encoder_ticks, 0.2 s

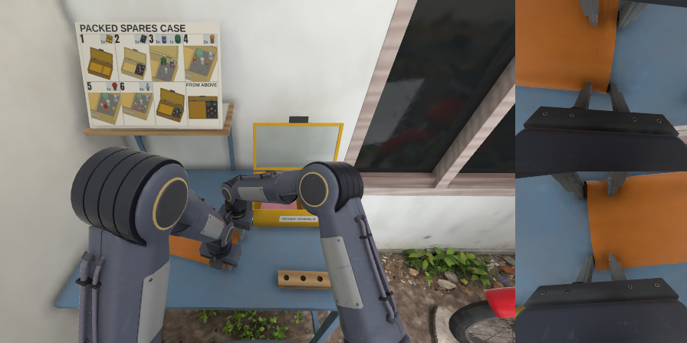R joints -26 63 6 75 -22 55 -120, 488 78 14, -6 7 -100, 27 96 5, 29. L joints -44 43 -32 122 -4 22 6, 383 109 14, 9 3 -100, -27 -96 -6, 34. Torso joints 476. Base. Head 0 41. Camera 56 0 697, 75 0 -66, 0 -100 0
1751,2768,2117,2907,1801,2669,683,29,1545,2532,1684,3435,2007,2299,2112,34,476,0,0,2048,2049,2519

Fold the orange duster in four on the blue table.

1749,2770,2119,2905,1801,2662,684,18,1546,2535,1678,3434,2003,2300,2111,19,475,0,0,2048,2048,2518
